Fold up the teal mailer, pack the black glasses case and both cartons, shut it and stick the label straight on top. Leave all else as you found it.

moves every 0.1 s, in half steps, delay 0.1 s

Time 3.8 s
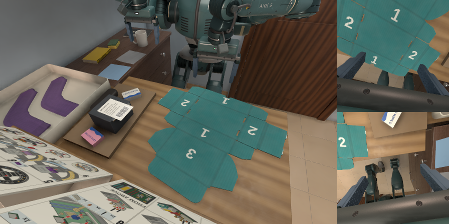C547 R471577429500600500406500534110e421534484 L533586370501600500406501534110e601540400

hold
R500494500 L500494500
R500480500e500482500 L500480500e500482500
R500464500e500464500 L500464500e500464500
R500452500e500452500 L500452500e500452500
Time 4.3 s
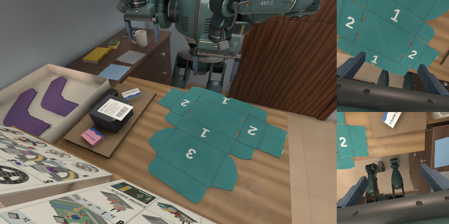C547 R471573429500600500406500534110e421530484 L533582370501600500406501534110e601536401

R500448500e500452500 L500448500e499452502
R489502502 L492500501
R481500506500502497500
hold
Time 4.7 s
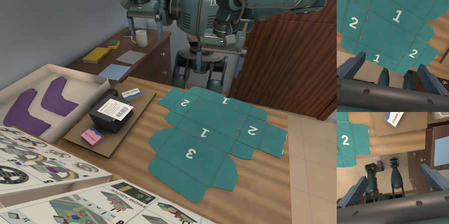C547 R474573428498600502405498533110e422529483 L536581370500600500406500534110e601536401

R476498503
hold
R485506504500500497500 B500500500
hold
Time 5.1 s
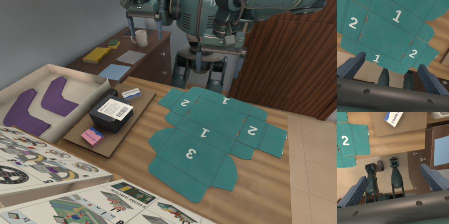C547 R474572428499600502406498533110e422530483 L535581370500600500406500534110e601536401

L485500504
R484504499
R484504501500500497500
hold
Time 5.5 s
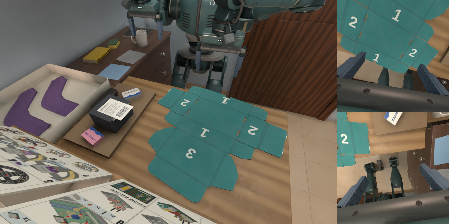C547 R474573429499600502405498533110e422529482 L535581370500600500406500534110e601536401

R486506500
Re496514492
R484506499e492526487
Re492528487
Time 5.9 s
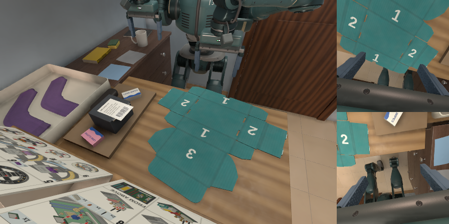C547 R471574429500600502405499533110e421532481 L532581370501600500406501534110e601535401

hold
hold
hold
hold
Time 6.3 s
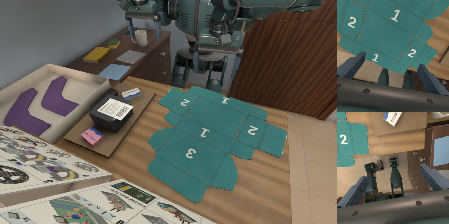C547 R472574429500600502405499532110e421534480 L533581370501600500406501534110e601536401

hold
B501502500
R500500500 B502507499
B503512498
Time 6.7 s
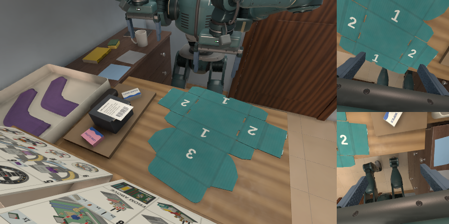C547 R473574428500600502405499532110e422534479 L534581370501600500406501534110e602536400

B504517497
B505521496
B506525496
B507528495
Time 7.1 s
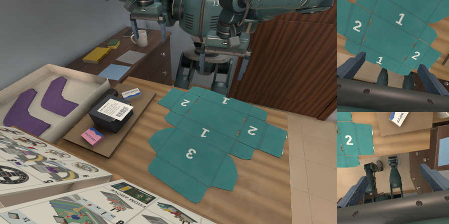C547 R480574424500600502406499533110e429534476 L540581365501600500406501535110e608536395

B508531495
L500500500 B508534494
B509536494
B509538493
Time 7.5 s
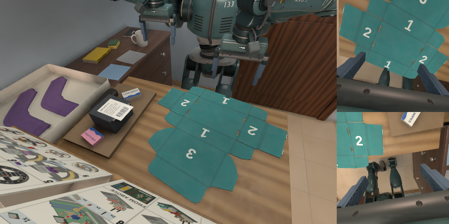C547 R490574417500600502406499535110e440534470 L549581357501600500407501537110e618536386

B510539493
B510539493
B510539494
B509538494
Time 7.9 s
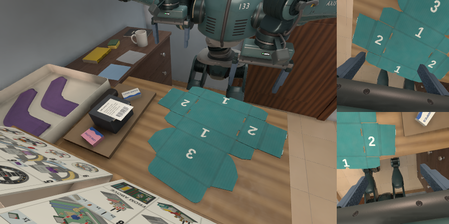C547 R502574409500600502407499537110e453534462 L560581347501600500408501538110e630536375

B509537494
B509535494
B508533494
B507530495
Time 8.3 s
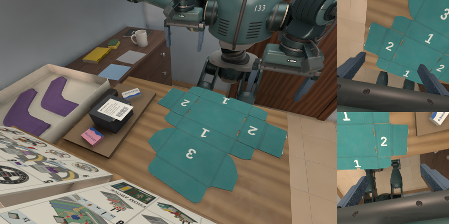C547 R514574401500600502408499538110e465534455 L571581338501600500408501540110e640536365

B506526495
B506522496
B505518497
B503513498
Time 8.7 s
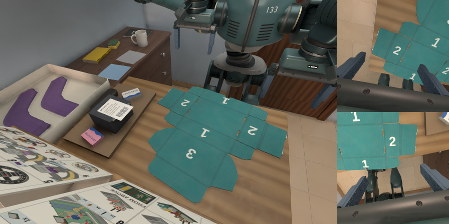C547 R521574395500600502408499540110e473534451 L577581333501600500409501541110e647536358

B502509499
hold
hold
hold
